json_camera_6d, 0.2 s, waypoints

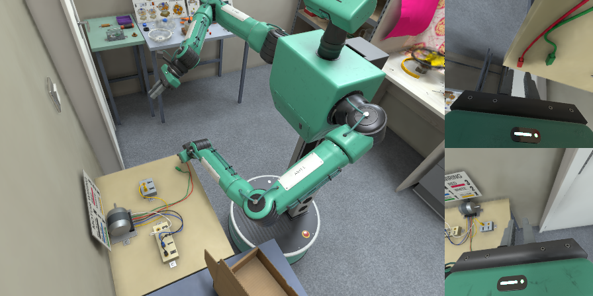R -286 -223 1128, -73 64 24, -42 -70 58, 16. L -180 33 1277, -46 15 88, -75 47 -47, 22. Base. Camera 1034, 5 -66 -75
{"right": {"position": [-0.286, -0.223, 1.128], "rotation": [-0.539, -0.315, -0.781, -0.424, -0.700, 0.575], "gripper": 0.016}, "left": {"position": [-0.180, 0.033, 1.277], "rotation": [0.483, 0.870, 0.101, -0.747, 0.470, -0.470], "gripper": 0.022}, "base": [0.000, 0.000, 0.000]}

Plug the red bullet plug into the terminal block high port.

{"right": {"position": [-0.286, -0.223, 1.128], "rotation": [-0.539, -0.315, -0.781, -0.424, -0.700, 0.575], "gripper": 0.016}, "left": {"position": [-0.181, 0.045, 1.290], "rotation": [0.479, 0.872, 0.097, -0.753, 0.465, -0.465], "gripper": 0.022}, "base": [0.000, 0.000, 0.000]}
